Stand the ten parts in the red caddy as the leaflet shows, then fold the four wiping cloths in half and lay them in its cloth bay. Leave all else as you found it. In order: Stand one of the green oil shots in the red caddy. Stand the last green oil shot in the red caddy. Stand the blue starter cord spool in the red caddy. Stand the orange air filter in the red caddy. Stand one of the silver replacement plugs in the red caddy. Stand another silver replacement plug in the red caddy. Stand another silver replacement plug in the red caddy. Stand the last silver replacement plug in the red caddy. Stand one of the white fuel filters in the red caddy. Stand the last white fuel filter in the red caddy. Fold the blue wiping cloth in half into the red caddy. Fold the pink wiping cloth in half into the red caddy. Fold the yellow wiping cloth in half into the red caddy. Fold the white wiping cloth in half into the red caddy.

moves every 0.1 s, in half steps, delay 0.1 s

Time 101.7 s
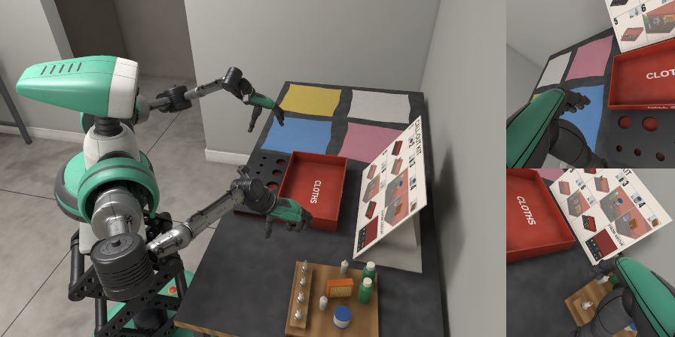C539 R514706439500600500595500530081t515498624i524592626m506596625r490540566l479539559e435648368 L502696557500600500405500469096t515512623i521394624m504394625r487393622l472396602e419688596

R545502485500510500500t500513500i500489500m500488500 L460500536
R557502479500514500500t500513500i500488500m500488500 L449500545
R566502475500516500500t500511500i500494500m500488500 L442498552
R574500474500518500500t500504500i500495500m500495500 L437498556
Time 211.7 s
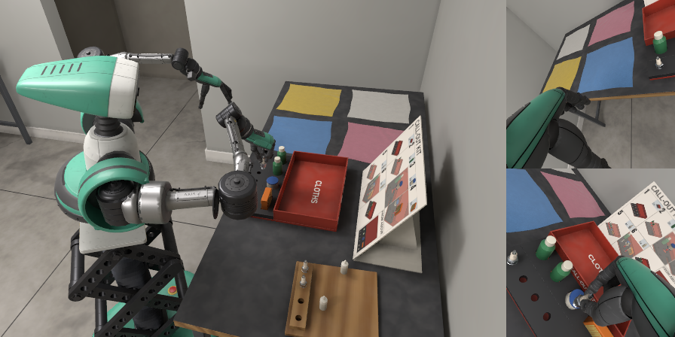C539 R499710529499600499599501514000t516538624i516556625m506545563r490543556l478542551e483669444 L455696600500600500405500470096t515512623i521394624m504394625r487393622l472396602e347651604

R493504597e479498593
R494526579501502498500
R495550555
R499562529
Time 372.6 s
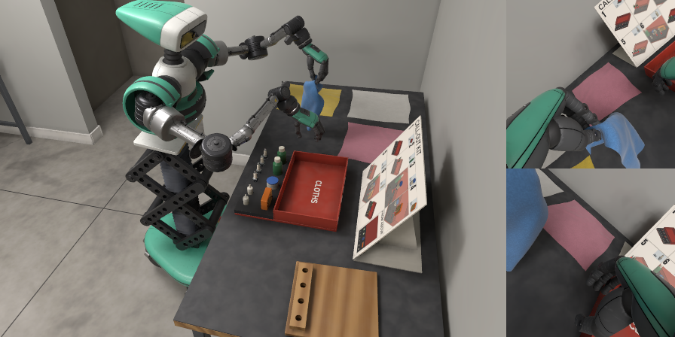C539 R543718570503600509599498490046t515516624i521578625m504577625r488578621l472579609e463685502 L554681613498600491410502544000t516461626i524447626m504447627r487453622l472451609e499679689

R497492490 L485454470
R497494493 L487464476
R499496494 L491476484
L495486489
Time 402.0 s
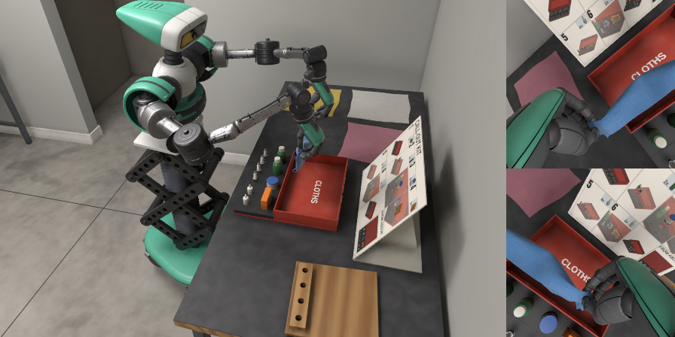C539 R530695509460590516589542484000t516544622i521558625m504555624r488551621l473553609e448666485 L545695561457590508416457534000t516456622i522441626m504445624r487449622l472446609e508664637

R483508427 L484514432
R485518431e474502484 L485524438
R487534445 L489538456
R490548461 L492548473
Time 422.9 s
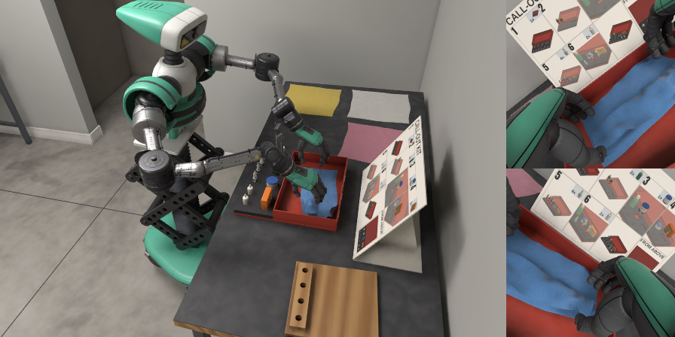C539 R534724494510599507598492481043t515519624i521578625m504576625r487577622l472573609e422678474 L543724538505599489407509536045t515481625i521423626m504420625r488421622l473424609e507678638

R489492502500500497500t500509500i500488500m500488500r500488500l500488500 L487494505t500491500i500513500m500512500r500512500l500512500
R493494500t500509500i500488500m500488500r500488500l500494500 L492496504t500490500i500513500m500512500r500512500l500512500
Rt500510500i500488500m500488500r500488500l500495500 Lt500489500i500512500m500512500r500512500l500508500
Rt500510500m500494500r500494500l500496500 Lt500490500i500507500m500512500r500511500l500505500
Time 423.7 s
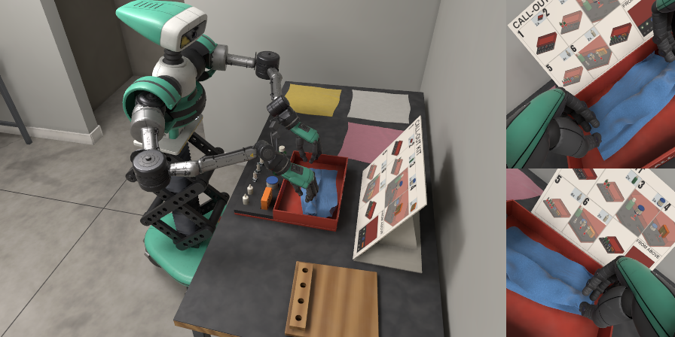C539 R532723495511599507598491481005t515537624i521557625m504557625r487558622l472559609e420678474 L541723539507599489407510535006t515463624i521444625m504442625r488442622l473441609e508678639

Rt500504499i500497499m500498499
Rt501508498i500495499m500498499
Rt500500501i500501500m500501500
R500502500i500502501 L497502500
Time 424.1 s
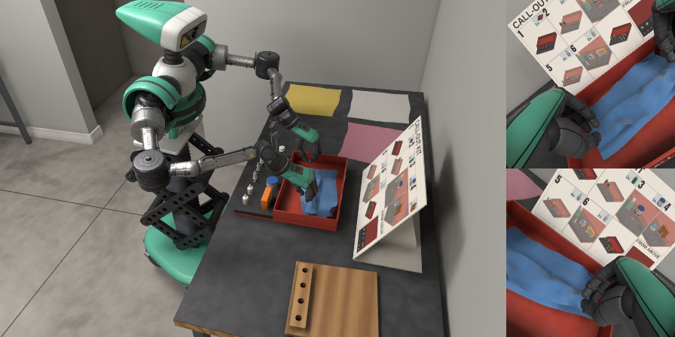C539 R532723495511599507598491481000t516541623i521554625m504555625r487558622l472559609e420678474 L541723539507599489407510535005t515463624i521443625m504443625r488442622l473441609e508678639

R502504501501500498500 L497506500498500499500
R504510501500500497500 L496512502500500497500
R506516499498500496500 L493516503498500496500
R507524500499500494500 L490522503498500496500
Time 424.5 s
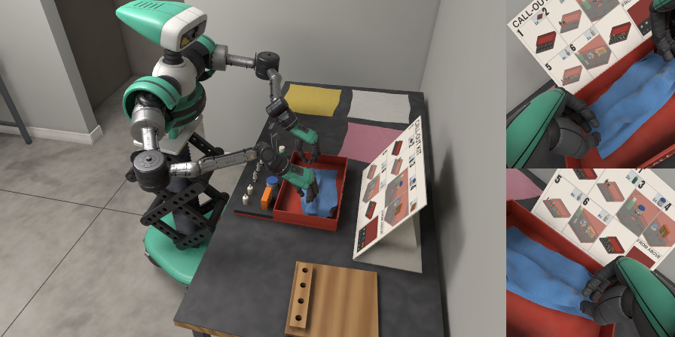C539 R533725494513599506598489481005t515537625i521557626m504557625r487558622l472559609e420678474 L540725539508599488407512535005t515463624i521443625m504443625r488442622l473441609e508679640

R508530499499502492500 L490528503497500493500
R507532500 L493532503
R504532501500500497500 L496532502
R503528500 L499528502
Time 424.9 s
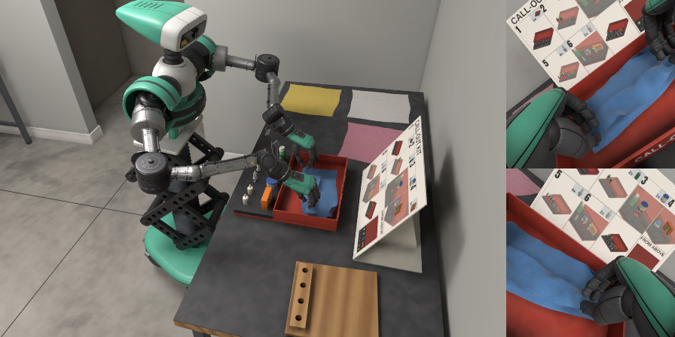C539 R535731495517598506597485481005t515537625i521557626m504557625r487558622l472559609e421681475 L539732539511598487408515535005t515463624i521443625m504443625r488442622l473441609e507683641

R501524498 L499522502
R500514500 L497514500
R499508502 L500508500
L500504500
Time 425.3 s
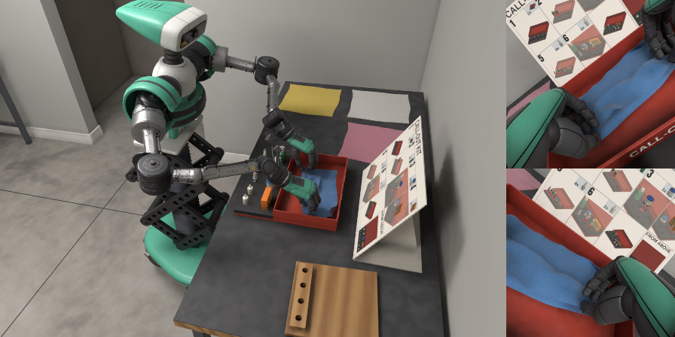C539 R535735494517598506597485481005t515537625i521557626m504557625r487558622l472559609e421682475 L539735539511598487408515535005t515463624i521443625m504443625r488442622l473441609e507684641

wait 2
R498500499
R500502500 L500502500
R500504500 L500504500
R500504500 L500506500
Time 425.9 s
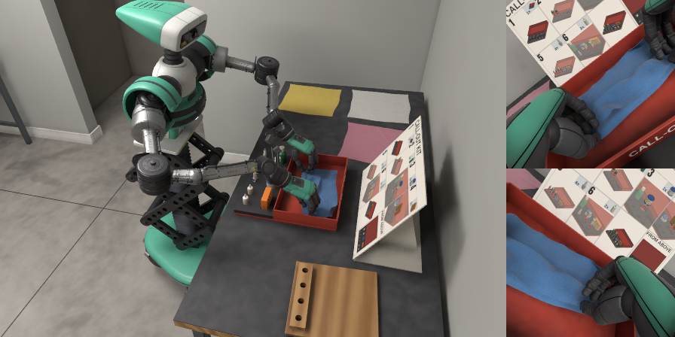C539 R535736494517598506597485481005t515537625i521557626m504557625r487558622l472559609e421682475 L539736539511598487408515535005t515463624i521443625m504443625r488442622l473441609e507685641

R500504500 L500506500
R502506501 L501506498
R502506501t500500499
L500506500500500500500m500499500
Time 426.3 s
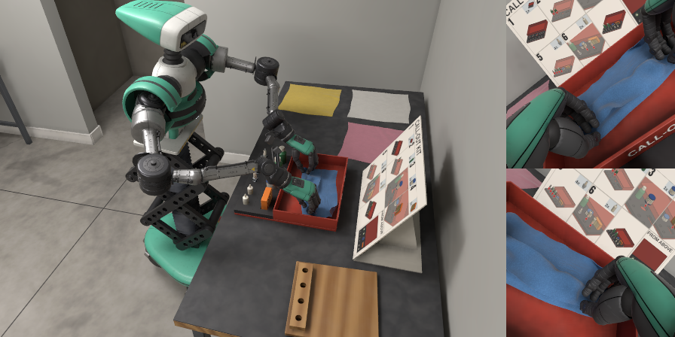C539 R535736495517598506597484481004t515537625i521557626m504557625r487558622l472559609e421682475 L539736539511598487408515535004t515463624i521443625m504444625r488442622l473441609e506685640

R501506498 L500508500t500501501
Rt499499500m500499500
R500506500
hold
Lt500503501m500500501
Rt499498501
Rm499500500 Lt501504501
hold
R501502498
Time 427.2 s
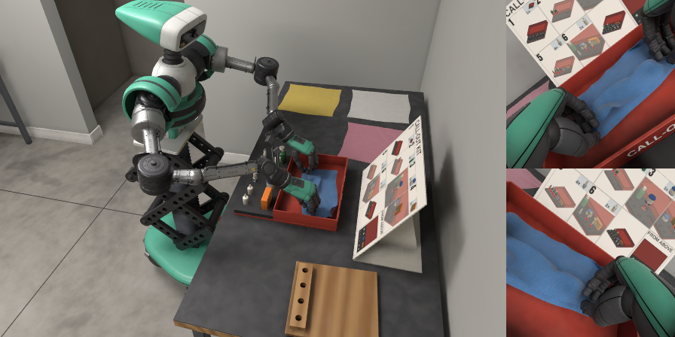C539 R535736495517598506597484481004t515538624i521557626m503557625r487557622l472559609e421682475 L539736539512598486408516535004t515462624i521443625m504444625r488442622l473441609e506685640

R501498498 Lt500504501
R497498500 Lm500499500
R494500501 Lt500504501
R494504501m501500500 Lt501505501
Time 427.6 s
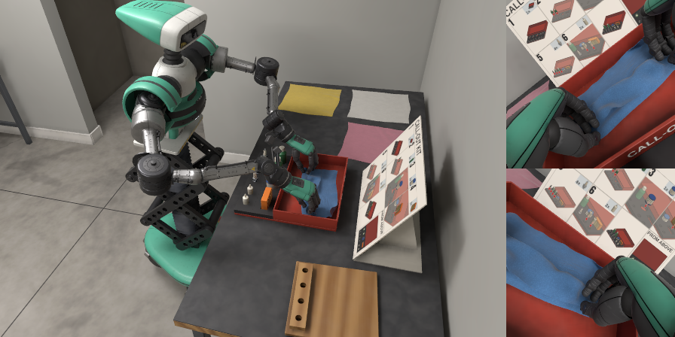C539 R534736495517598506597485481005t514536625i521557626m503557625r487557622l472559609e421682475 L539736539512598486408516535004t515462624i521443625m504444625r488442622l473441609e507685640

R497508500t501500500 Lm501498501
R500508500
hold
R497508500
R492506501
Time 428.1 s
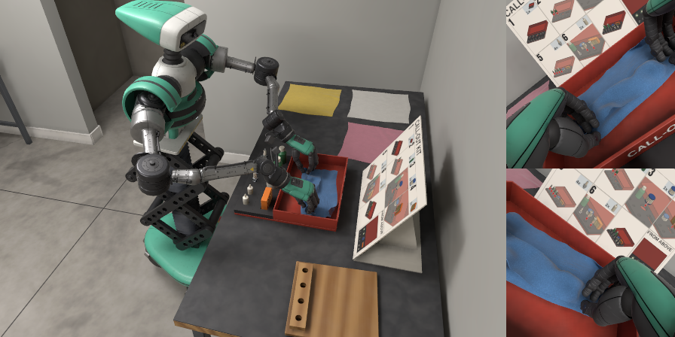C539 R534736495517598506597484481004t515538624i521557626m504557625r487557622l472559609e420682475 L539736539512598486408516535005t515463624i521443625m505443625r488442622l473441609e506685640

R489506502 Lm499499500
R489506502 Lt500505501
R489506502t500497501 Lm499499501
R488506504 Lt500505502
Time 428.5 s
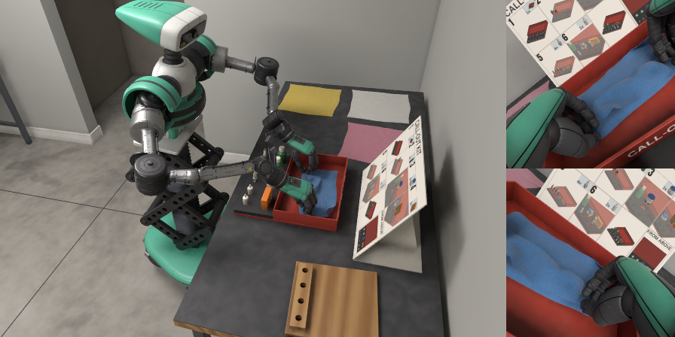C539 R532736496517598506597484481003t515538624i521557626m504557625r487557622l472559609e418682474 L539736539512598486408516535005t515463624i521443625m504443625r488442622l473441609e506685640

R486506502
R487506501t499496501 Lt500505502
R489508502 Lt500506501
R489508502m499500500
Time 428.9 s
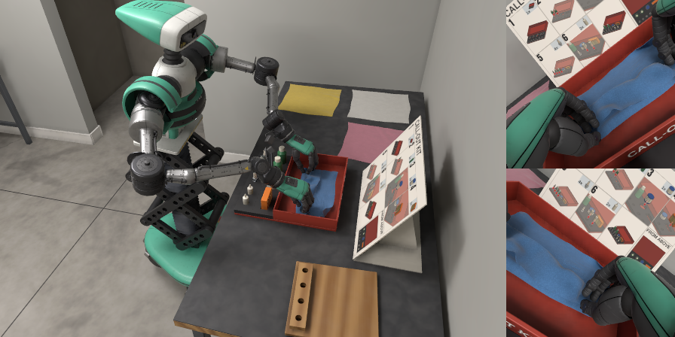C539 R529736496517598506597484481004t516538624i521557626m504557625r487557622l472559609e416681474 L539736539512598486408516535005t515462625i521443625m504443626r488442622l473441609e507685640

R489508502 Lm500499500
R489508502t499495501 Lm500499500
R492508501 Lm500499500
Lm500500501
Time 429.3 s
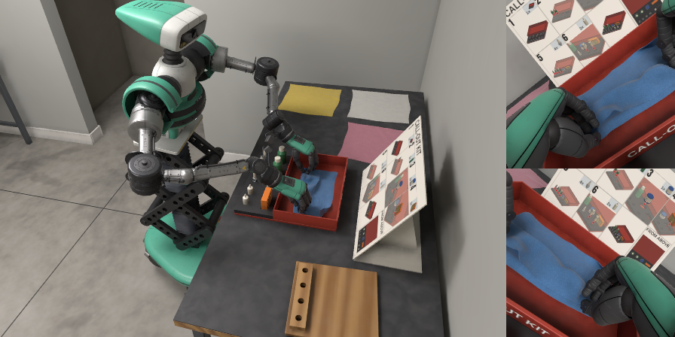C539 R527736497517598506597484481004t515538624i521557626m503557625r487557622l472559609e415681474 L539736539512598486408516535005t515463624i521443625m504443625r488442622l473441609e507685640

Rt499495502m501500501 Lm500500501
R498506499t499494502
Rt499492502i500502500m501502501r500502500l500503500 L500508500t500508502i500497501m500497500r500498500l500497500
R501508498500500503500t499491501 L503508500500500503500t500509501
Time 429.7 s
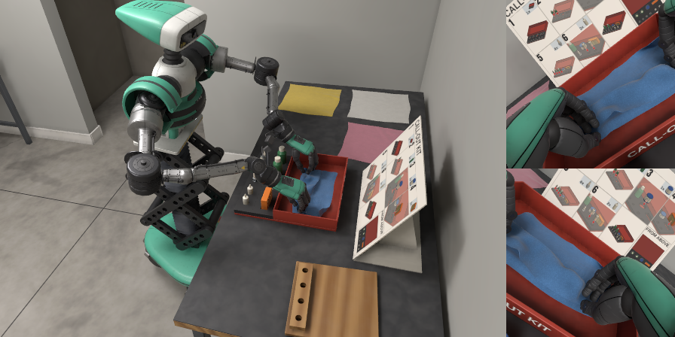C539 R527736497517598506597484481005t515537625i521557626m504558626r487558622l472560609e414681474 L539736539512598486408516535007t515464624i521442625m504443625r488441622l473439609e507685640

R504508498501500506500t499492501i500501500m500501500r500501500l501501500 L506508499503500507500i500498500m500496500
R506508499501500506500t499489501i500503500m500505500r500503500l501503500 L506508499503500507500t500511501i500497500m500495500r500497500l500497500
R507506497501500506500t499491501i500501500m500504500r500501500l500501500 L507506497504500505500i500498500r500498500l500499500
R507506497501500506500t500488500i500505500m500508500r500505500l500505500 L507506497502500504500t500512501i500496500m500493500r500496500l500496500
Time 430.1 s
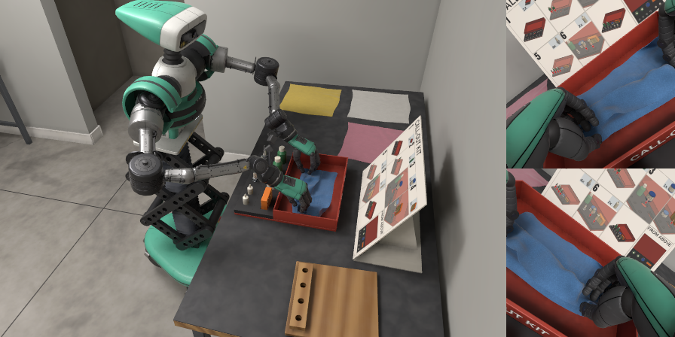C539 R528736497514599507597487481013t515532625i521560626m504561626r487561622l473563609e416681474 L540736539508599488407512536015t515468624i521439626m504438625r488439622l473437609e506685639

R506506499t500491501i500502500m500502500r500502500l500501500 L504508498502500504500m500496500l500498500
R506506499499500504500t500487500i500506500m500504500r500506500l500505500 L504508498502500504500t500512500i500495500m500496500r500495500l500495500
R506506499t500490500i500503500m500501500r500503500l500503500 L504508498m500499500
R506506499500500503500t500488500i500506500m500504500r500505500l500506500 L506506499500500503500t500511500i500495500m500497500r500495500l500495500
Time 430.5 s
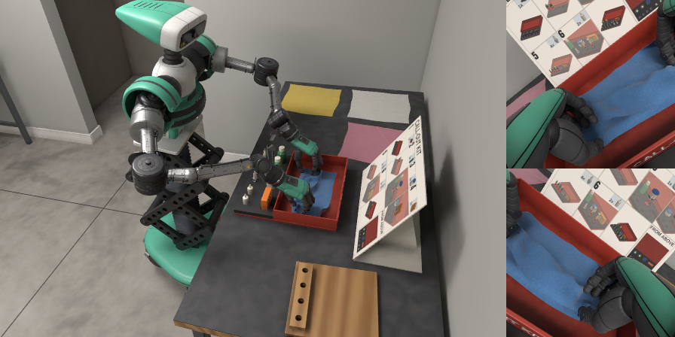C539 R529736496511599507598490481026t515524624i521565626m504565626r487566622l472567609e419681474 L541736538506599489407509536027t515476624i521435626m504434625r488434622l473432609e506685638

R506506499t500492500i500503500l500503500 L506506499t500510501l500496500
R506506499500500503500t500491500i500505500m500505500r500505500l500505500 L506508499502500501500t500509501i500496500m500496501r500496500l500496500
R506506499i500504500m500504500r500504500l500504500 L504508498502500501500t500509500i500496500m500495500r500496500l500496500
R506504499t499492500i500505500m500505500r500505500l500505500 L504508498500500503500i500496500m500495500r500496500l500496500
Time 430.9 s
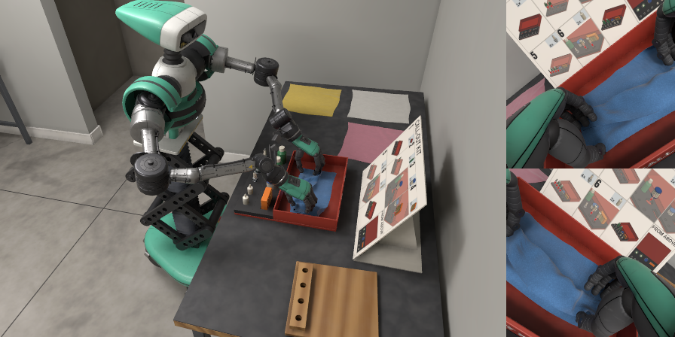C539 R530736496510599507598492481037t515518624i521570626m504570626r487571622l472573609e420682475 L542736538504599489407508536037t516482624i521430626m504430625r488429622l473427609e506684637

R506506499500500503500i500504500m500504500r500504500l500504500 L504506498500500503500m500496500r500497500l500497500
R507506497t500493501i500504500m500504500r500504500l500504500 L504506498t500507500i500496500m500495500r500496500l500496500
Ri500504500m500504500r500504500l500504500 L507506497502500501500i500496500m500494500r500496500l500496500
R504506498t500495501i500504500m500504500r500504500l500504500 L507506497t499506500i500496500m500493500r500496500l500496500
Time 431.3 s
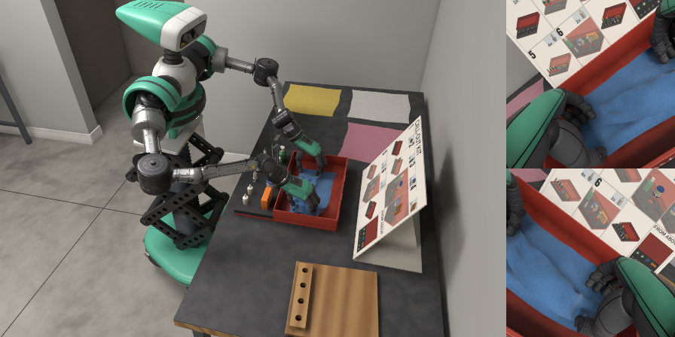C539 R531736496509599508598493480047t515513624i521575626m504575626r487576622l472578609e421682475 L543736538503599490407506536047t515487624i521425626m504425625r488424622l472423609e506684636

R506506499499500502500i500503500m500503500r500503500l500503500 L504506498t499505501i500496500m500493501r500496500l500496500
R506506499t499495500i500504500m500504500r500504500l500504500 L504506498t499505501i500496500m500493501r500496500l500496500
R506506499502500501500 L506508499500500503500t500505500i500496500m500493500r500496500l500496500
R507506497t500495500i500504500m500504500r500504500l500504500 L506508499t500506500i500496500m500493500r500496500l500496500
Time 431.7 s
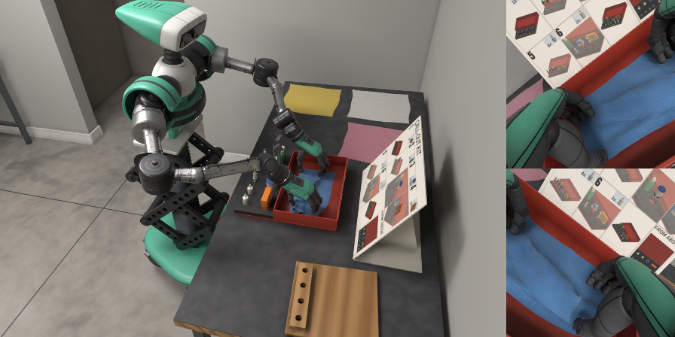C539 R532736496507599508598494480055t515509624i521579626m504580626r487580622l472582609e423682475 L544736537502599490407505536057t515491625i522421625m504418625r487420622l472418609e506684636

R507506497500500500500i500503500r500503500l500503500 L507508497t500506500i499495500m500493500r500496500l500496500
R507506497t500495500i500504500m500504500r500504500l500503500 L507506497t500506500m500494500r500496500l500497500
R506506499499500502500i500504500m500504500r500504500l500503500 L506508499t501506500i500495500m500494500r500496500l500496500
R506506499t500496500i500504500m500504500r500504500l501503500 L506508499502500501500m500495500
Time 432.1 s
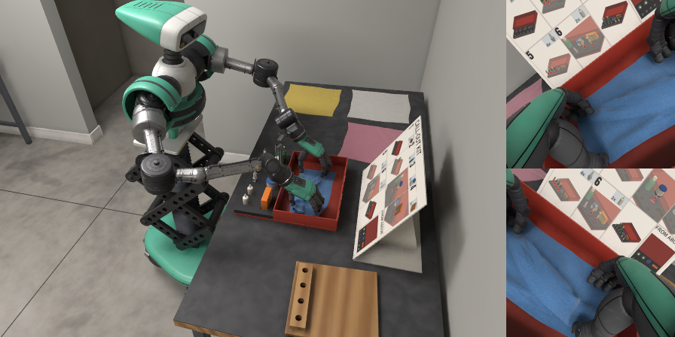C539 R534737496506599508598495480064t515505624i521584626m504584626r487584622l472586609e424683476 L545736537501599490407504536067t515495624i521415626m504411625r487415622l472412609e506684635

R507504497t499496500i500504500m500504500r500504500l500504500 L506508499t501506499i500495500m500494500r500495500l500496499
R507504497t500495500i500504500m500504500r500504500l501501500 L506506499t500505499
R507506497500500500500i500504500m500504500r500504500l500503499 L506506499t500507499i500496500m500492500r500495499l500496499
R506506499t500495499i500504500m500504500r500504500l500504499 L507506497
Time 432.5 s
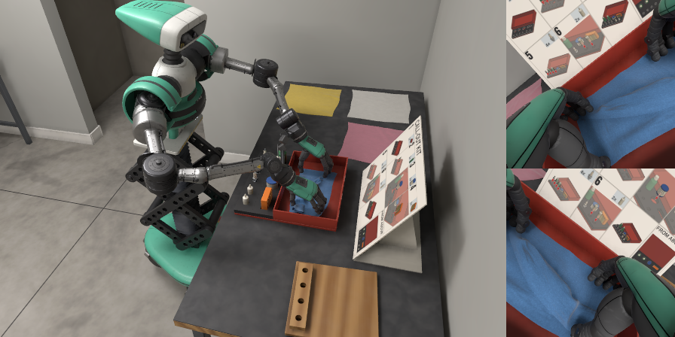C539 R535737495506600508598496480073t515501624i521589626m504589626r487589622l473589609e426683476 L546737536501600491407504536077t515501624i521410626m505408625r487410622l472408608e505684634

R506506499t499495499i500504500m500504500r500504500l499506498 L507506497t500501501i500496500m499493501r500496500l500497499
R506506499500500500500t499495499i500504499m500504499r500504500 L507506497500500503500t500498501l500497499
R507504497i500503500m500503500l500503499 L507508500t500499501i500496500m499494501r500496500l500496498
R507504497t499495500i500504500m500504500r500504500l500503499 L507508500i500497500m499495500r500497500l500496498
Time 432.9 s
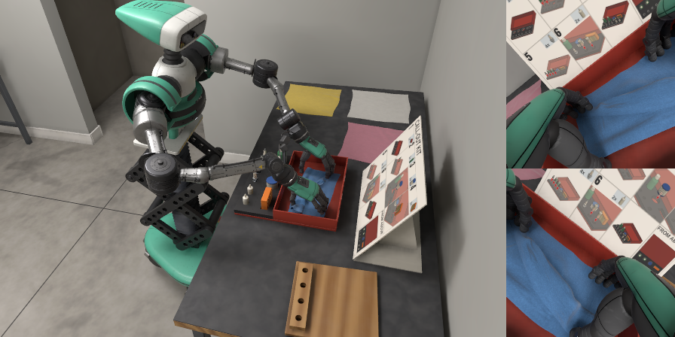C539 R536737495505600508598496480082t515496623i521594625m504593625r487594622l472595607e427683476 L547737536500600490407504536083t515502624i521406626m505402625r487406622l472406607e505684633

R507506497t499497500i500502500m500502500r500502500l500502499 L507508500t500502500i500496500m499494500r500496500l500496498
R507506497500500500500t498495500i500503500m500504500r500504500l500503498 L506508499t500503500i500497500m499495500r500497500l499495498
R507506497t498497500 L507508500502498504500t500503500i500497500m498495500r500497500l499495498
Rt498495500i500504500m500505500r500505500l500505498 L508508499t500503500i500497500m498495500r500497500l499495498
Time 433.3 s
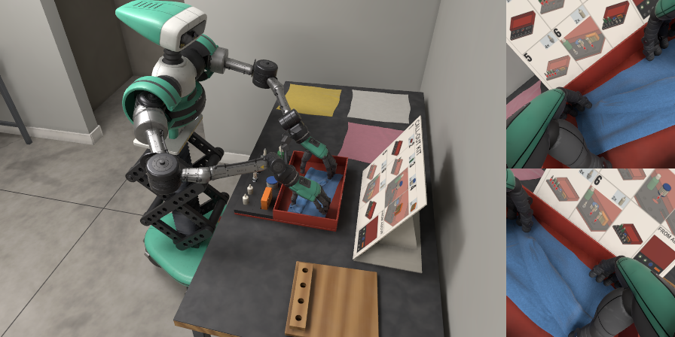C539 R537737495505600508598497480090t516492624i521598625m504597625r487598622l473595607e428683477 L548737535500600490407504536090t515505625i521402626m505398625r487401622l472402606e505684632

R505508496t498497500m500503500r500503500 L508508499t500503500i500497500m498495501r500497500l500497498
R507508497t498495498i500504500m500505500r500504500l499506497 L509508501t500504500i500497500m498493501r500496500l500497498
R507508497499498502500t497497498 L509508501
R505508496t497495498i500504499m500505500r501504499l499505497 L509508501t500503499i500497499m498493500r500496500l499495497
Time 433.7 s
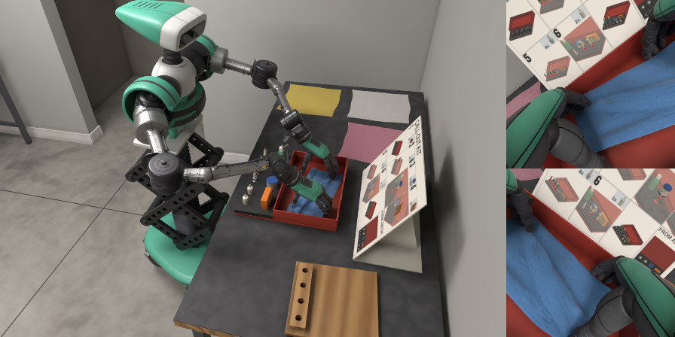C539 R538737495504600508598497481096t516488623i521603625m504603626r487603622l472599605e429684477 L549737535500600491407504536096t515509624i521397625m504394625r487397622l473401605e505684631

R505506496m500503500 L509508501
Rt496498499 Li500498499
Rt500502501m500502500r500501500 Li500497499m499500500
Rt501503502 Lm499502500
